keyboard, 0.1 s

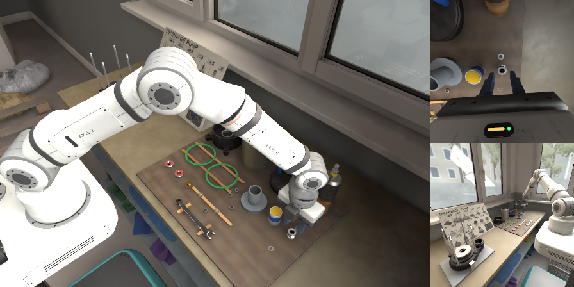R 212 742 463, 1 100 0, 67 -1 -74, 34. Base. Camera 809, 0 68 73, 100 1 0

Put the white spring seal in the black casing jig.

> d1 f5
